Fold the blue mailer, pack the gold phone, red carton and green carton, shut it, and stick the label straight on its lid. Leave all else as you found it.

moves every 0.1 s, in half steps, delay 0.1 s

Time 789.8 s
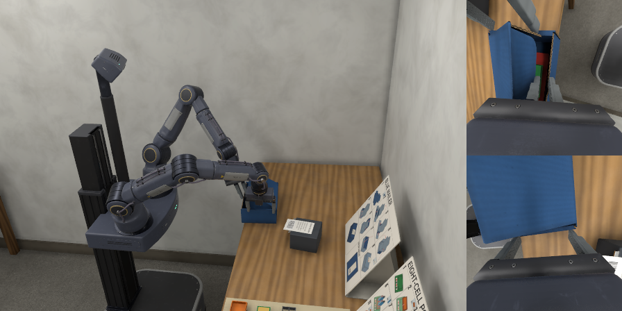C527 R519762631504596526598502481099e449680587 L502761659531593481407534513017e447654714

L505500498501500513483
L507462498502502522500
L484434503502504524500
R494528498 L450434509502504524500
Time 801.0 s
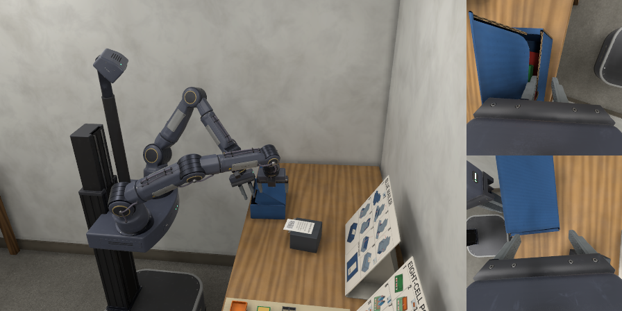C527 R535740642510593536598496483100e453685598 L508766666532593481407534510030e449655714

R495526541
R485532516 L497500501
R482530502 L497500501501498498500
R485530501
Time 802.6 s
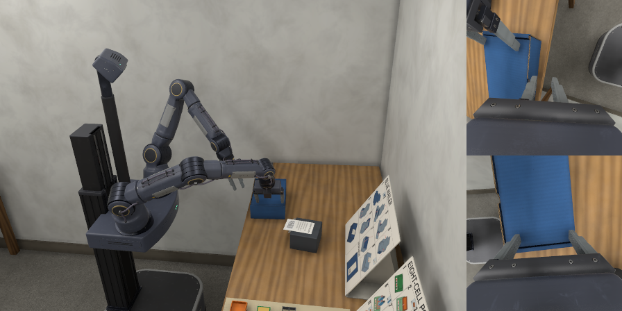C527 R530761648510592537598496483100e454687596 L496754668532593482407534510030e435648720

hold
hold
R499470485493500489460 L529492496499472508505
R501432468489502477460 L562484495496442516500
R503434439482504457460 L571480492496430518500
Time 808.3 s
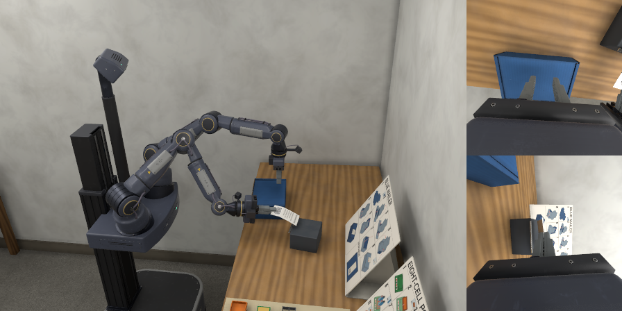C527 R529746617599514503514401501000e435679654 L542744663500600500485500401035e468678691

R442480615501490498500
R459496621500488500500
R479510625500488500500
R492520629500488500500
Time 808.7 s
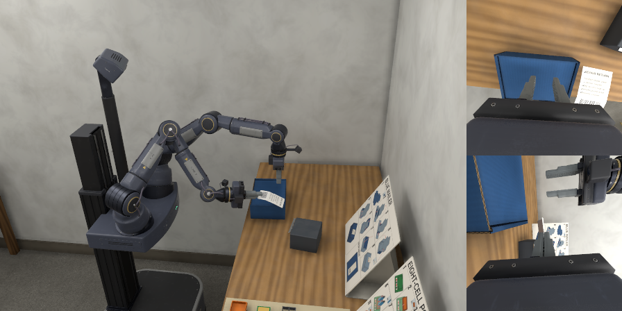C527 R520745643598514512513401501000e420677666 L542744663500600500485500401035e468678691

R499524623500490500500
R501524611500492500500
R500516575500494500500
R498506527
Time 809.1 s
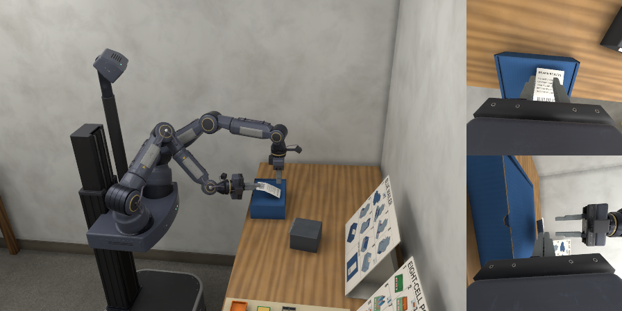C527 R520750666598514517513401503000e413684675 L542744663500600500485500401035e468678691

hold
hold
hold
hold
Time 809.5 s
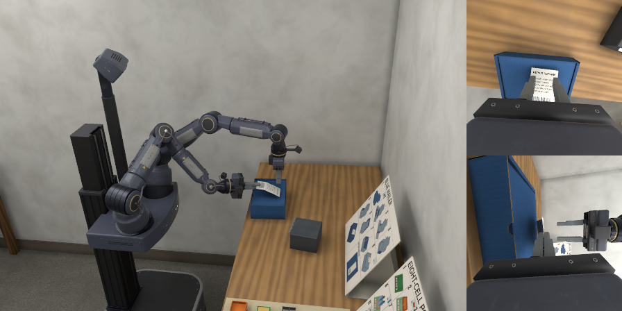C527 R520750667597514518513401503000e413684675 L542744663500600500485500401035e468678691

hold
R499496497 L496496499
hold
L496498499
hold
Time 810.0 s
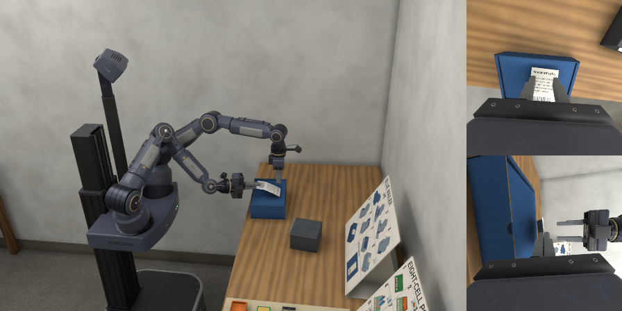C527 R520750666597514518513401503000e413684675 L541743663500600500485500401035e468678691

L496498499
R496504499 L494506498
R497524497 L492536499
R497538497 L489562500
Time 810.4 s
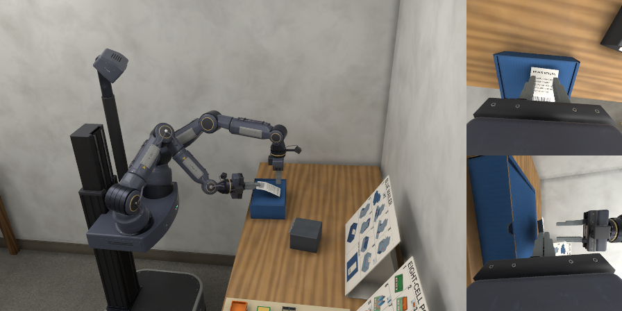C527 R520752666597514518513401503000e414685675 L541747663500600500485500401035e468678691

R499536497 L491574501
R498526499 L494568500
R496514499 L496548500
L496526499
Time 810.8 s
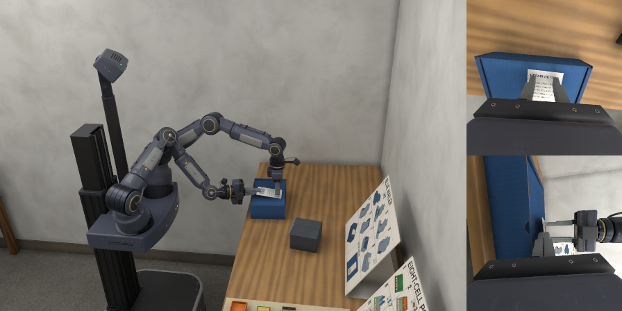C527 R520758666597514518513401503000e416690677 L540761664500600500485500401035e469680691

L496510499
hold
hold
R498498499500498500510
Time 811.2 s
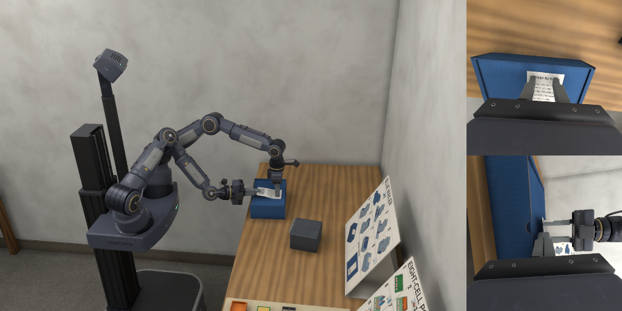C527 R520758666597514518513401502000e417690676 L540761664501600500485500401035e469680692

hold
R498498499497500501500
hold
hold
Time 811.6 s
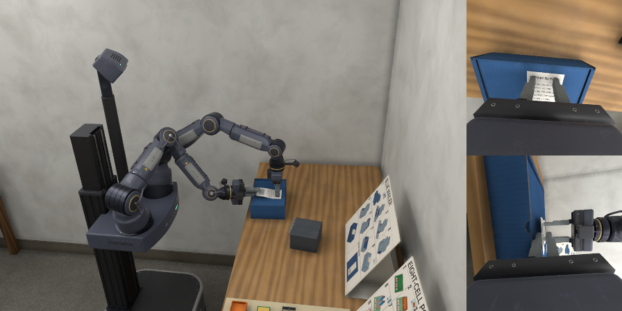C527 R520758666597514518514401502010e417690676 L540761664501600500485500401035e470680691

hold
R492500499
R476498495
R454496491 L496504499
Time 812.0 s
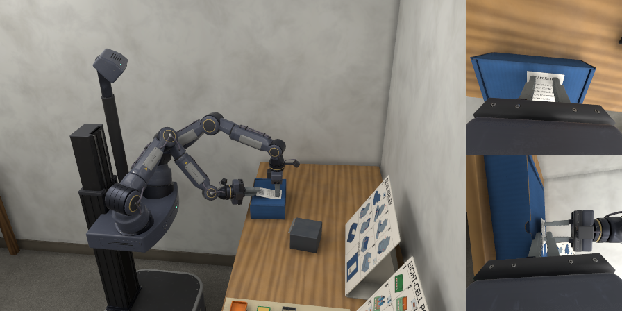C527 R519758666597514518514401503009e416689676 L540761664500600500485500401035e469680691

R435494486500500500500 L489494500
R437490474 L476486502
R452486439e500486494 L456484505
R467484406e529488479 L446494508
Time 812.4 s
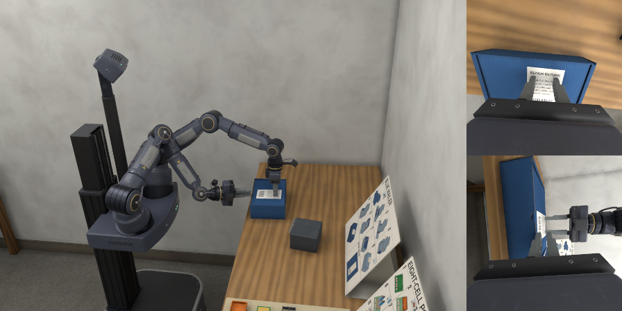C527 R506756659597514518514401503010e411686677 L535760664500600500485500401035e466675693

R476486393 L464512504
R477488391 L485518501
R475486390 L494512500
R477486406 L494502500
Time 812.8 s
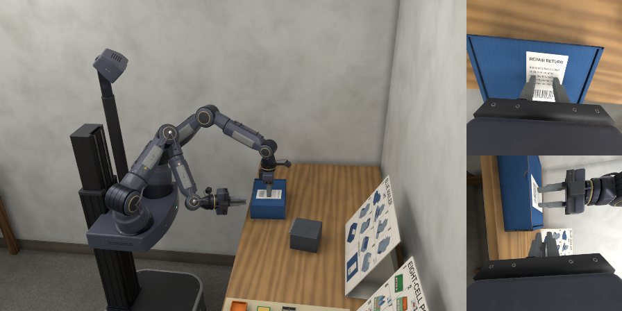C527 R501753636597514518514401503010e422684669 L530762665501600500485500401035e464671694

R486492446 L487492501
L473484503
L457486507
R498498499 L448498508
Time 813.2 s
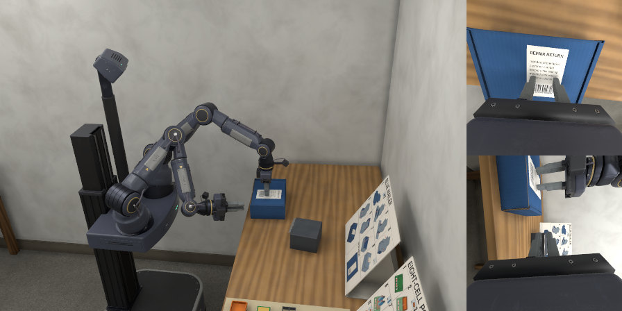C527 R500752629597514518514401503010e426684666 L525760666500600500485500401035e461667696

L464512504
L485518501
L496514500
hold
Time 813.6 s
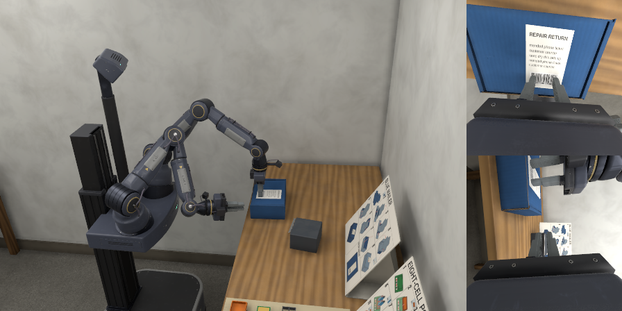C527 R500752629597514518514401503010e427685666 L521762666501600500485500401035e459665697

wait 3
R499498502
hold
hold
R479496488516512521540 L490462509499500502525
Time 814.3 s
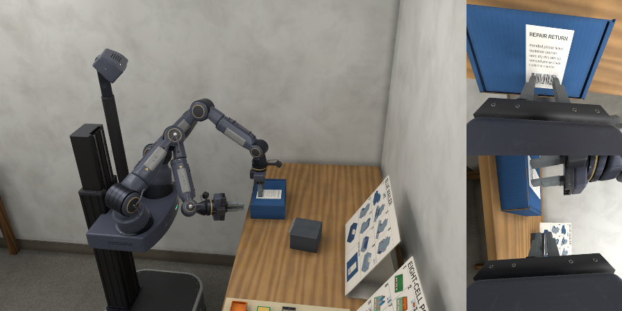C527 R500752629597514518514401503010e426685666 L521762666501600500485500401035e459665697

R457494478533522542540 L477424521
R445490477539526549540 L453420545
R443492476539528551540 L437442566
R444494479537528550540 L431456577
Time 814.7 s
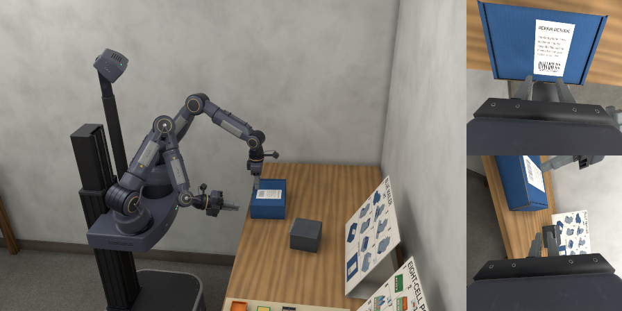C527 R492751625592539509540412476016e413658651 L514749674500600500485500401060e448654706

R443494476537530550537 L430460578
R445494475534536547500 L435466572502500501500
R445494475530540545500 L443470562
R445494475526544546500 L465482536
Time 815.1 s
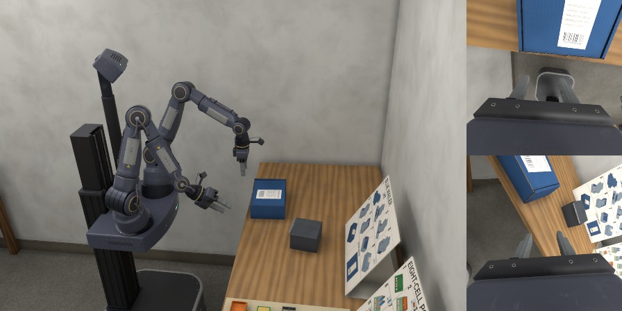C527 R480750620574568503557440443058e396642625 L499741690500600500485500401060e433646718

R445494475523546547500
R443494476521550546500
R444494479520550544500
R446492484517546540500
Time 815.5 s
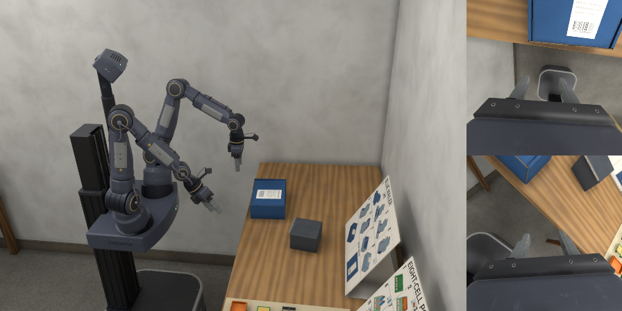C527 R468748615546589495547471417060e387639615 L497740692500600500485500401060e432646719

R454492485515540535500
R472496489509524522500
hold
hold
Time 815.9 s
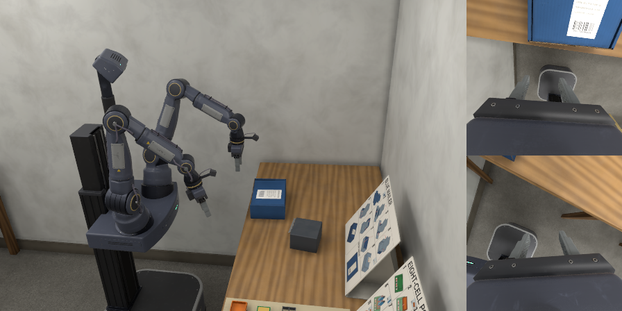C527 R461747612525597495530487406060e387639614 L497740692500600500485500401060e431646719

R497498501
hold
hold
R498500499
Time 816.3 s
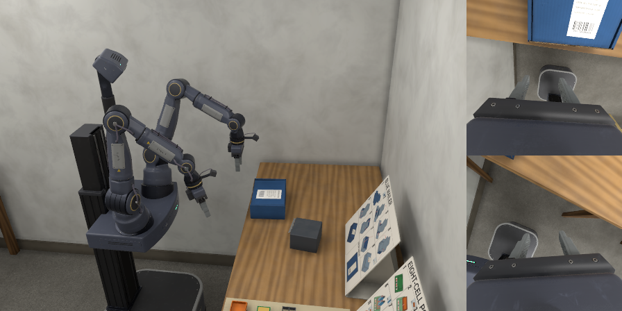C527 R461747612525597495530487406060e387639614 L497740692500600500485500401060e431646719

hold
hold
hold
hold
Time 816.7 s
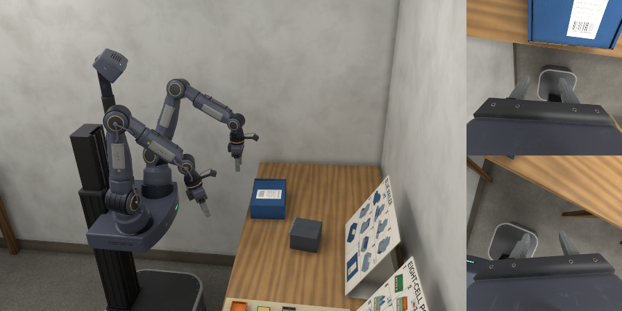C527 R461747612525597495530487406060e387639614 L497740692500600500485500401060e431646719

hold
hold
hold
hold
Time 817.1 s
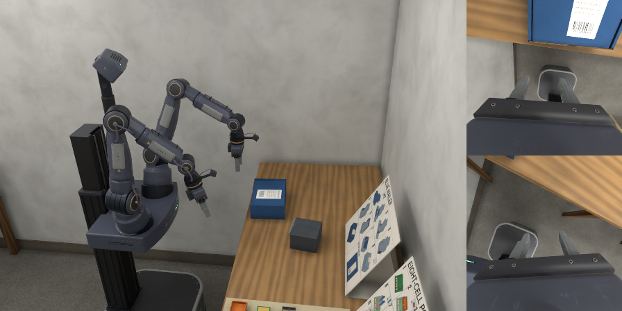C527 R461747612525597495530487406060e387639614 L497740692500600500485500401060e431646719

done
